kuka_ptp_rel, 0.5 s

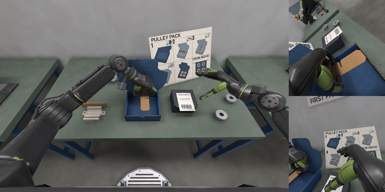R joints -4 59 4 117 94 -34 16, 462 -247 199, 23 77 -60, 94 0 35, 96, tips 15 -12 123, 21 106 124, 4 106 125, -13 107 122, -28 104 102. L joints 56 20 -54 86 77 -77 -37, 482 -3 96, 0 0 -100, -4 100 0, 23, tips 17 -20 107, 17 -72 108, 6 -45 63, -10 -43 56, -22 -42 51. Torso joints 439. Base. Head 0 52. Camera 98 -2 581, 62 0 -78, 0 -100 0

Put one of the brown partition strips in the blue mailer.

L: PTP_REL {A1 0.00, A2 0.15, A3 0.09, A4 0.44, A5 0.02, A6 -0.16, A7 0.29}
L: GRIP(8.1)
